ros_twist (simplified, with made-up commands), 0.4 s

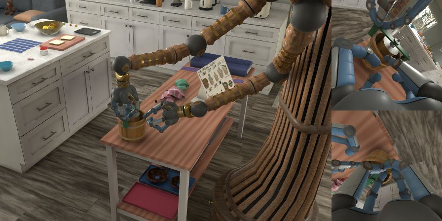R 778 20 826, -3 -10 -99, 97 -26 -1, 9, tips 0 -12 176, 14 -10 176, 15 16 177, -17 6 178. L 683 -42 787, 92 -25 -31, 30 -8 95, 15, tips 0 0 179, 34 0 132, 0 -34 132, -34 0 132. Base. Camera 615 1502 1714, -2 -87 -50, -100 1 2

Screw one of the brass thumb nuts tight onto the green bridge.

right_twist: {linear: {x: 0.000, y: 0.000, z: -0.002}, angular: {x: -0.01, y: -0.08, z: -0.64}}
right_gripper: {position: 0.000}
right_thumb: {thumb_x: 0.000, thumb_y: 0.000, thumb_z: 0.000}
right_index: {index_x: -0.002, index_y: -0.004, index_z: 0.001}
right_middle: {middle_x: -0.008, middle_y: 0.000, middle_z: 0.001}
right_ring: {ring_x: 0.000, ring_y: 0.000, ring_z: 0.000}
left_twist: {linear: {x: 0.000, y: 0.000, z: 0.000}, angular: {x: 0.00, y: 0.00, z: 0.00}}
left_gripper: {position: 0.000}
left_thumb: {thumb_x: 0.000, thumb_y: 0.000, thumb_z: 0.000}
left_index: {index_x: 0.000, index_y: 0.000, index_z: 0.000}
left_middle: {middle_x: 0.000, middle_y: 0.000, middle_z: 0.000}
left_ring: {ring_x: 0.000, ring_y: 0.000, ring_z: 0.000}
cmd_vel: {linear: {x: 0.000, y: 0.000}, angular: {z: 0.000}}
